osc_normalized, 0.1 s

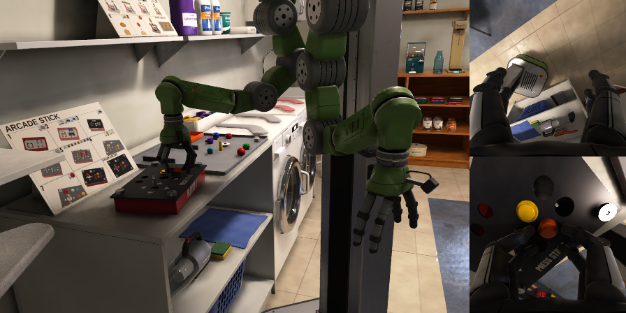R 445 -142 76, 0 0 -100, -98 -22 0, 40, tips 18 -27 146, 18 29 147, -18 26 147, -18 -26 146. L 86 439 75, 0 0 -100, 92 39 0, 126, tips 18 74 147, 18 -74 147, -18 -74 147, -18 74 147. Base. Camera 568 1068 477, -24 -93 -29, -96 27 -5

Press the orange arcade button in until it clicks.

[0.000, 0.000, 0.000, 0.000, 0.000, 0.000, 0.44, 0.000, 0.000, 0.000, 0.000, 0.000, 0.000, 0.000, 0.016, 0.002, 0.000, -0.016, 0.002, 0.000, 0.000, 0.000, 0.000, 0.000, 0.000, -1.00, 0.000, 0.000, 0.000, 0.000, 0.000, 0.000, 0.000, 0.000, 0.000, 0.000, 0.000, 0.000, 0.000, 0.000, 0.000]
